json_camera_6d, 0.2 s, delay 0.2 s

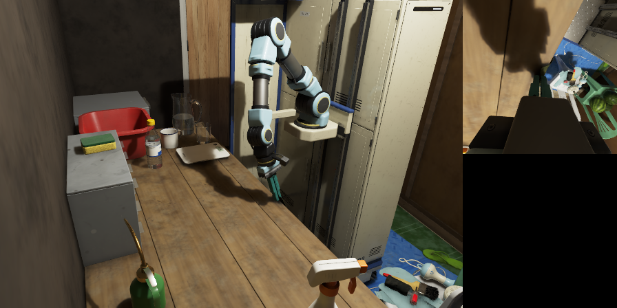R 167 156 1207, 29 90 33, 75 -43 51, 3. Camera 676, 1 -90 -43
{"arm": {"position": [0.167, 0.156, 1.207], "rotation": [-0.599, -0.095, 0.795, 0.746, -0.426, 0.512], "gripper": 0.003}}

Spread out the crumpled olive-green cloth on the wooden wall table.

{"arm": {"position": [0.160, 0.156, 1.205], "rotation": [-0.593, -0.097, 0.800, 0.752, -0.423, 0.506], "gripper": 0.005}}
